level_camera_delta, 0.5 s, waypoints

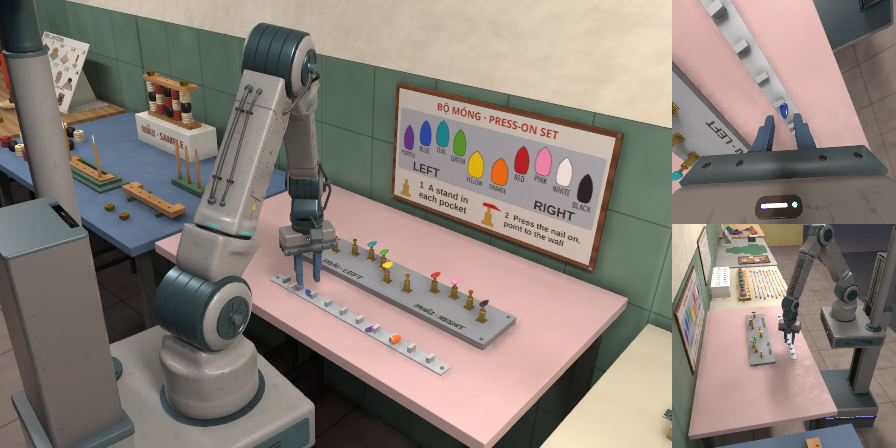R -57 718 1166, 0 100 0, -94 0 -34, 27. Base. Camera 1581, 0 45 89, 100 -1 0

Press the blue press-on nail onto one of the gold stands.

R500520498500500500495 B500500500
